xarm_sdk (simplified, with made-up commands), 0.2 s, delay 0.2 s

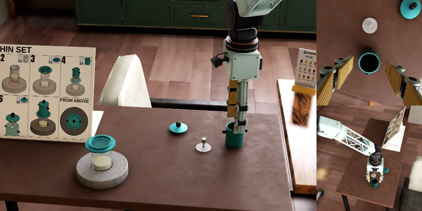R 909 361 96, 0 0 -100, 98 20 0, 80. Camera -427 448 938, 85 10 -52, 11 -99 -1
arm.set_servo_cartesian([909.4, 360.9, 96.2, -179.9, 0.1, 101.6])
arm.set_gripper_position(386)

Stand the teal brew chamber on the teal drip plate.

arm.set_servo_cartesian([909.4, 361.1, 64.5, -180.1, 0.1, 101.5])
